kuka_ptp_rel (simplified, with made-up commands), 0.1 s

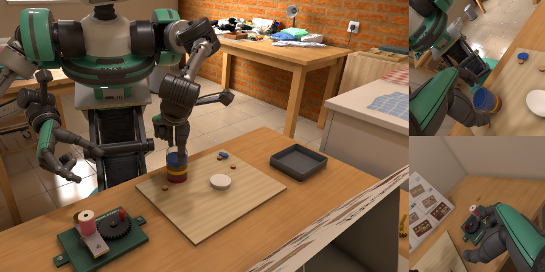R joints 43 40 -34 120 24 -57 113, 608 -77 113, 43 80 -42, 83 -53 -16, 47, tips 15 5 124, 15 89 125, 6 44 74, -10 40 66, -22 39 60. L joints 116 8 -119 41 136 -116 -152, 562 129 90, -1 0 -100, 100 -4 -1, 70, tips 15 -5 124, 24 -89 125, 6 -90 125, -10 -42 59, -22 -41 53. Torso joints 161. Base. Camera 1195 -14 478, -84 28 -47, 30 95 4

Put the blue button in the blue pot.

L: PTP_REL {A1 0.49, A2 1.23, A3 1.02, A4 0.55, A5 1.36, A6 0.54, A7 4.27}
L: GRIP(86.4)
L: SET_middle({middle_x 0.0, middle_y 1.0, middle_z 0.1})
L: SET_ring({ring_x 0.0, ring_y -0.7, ring_z 1.3})
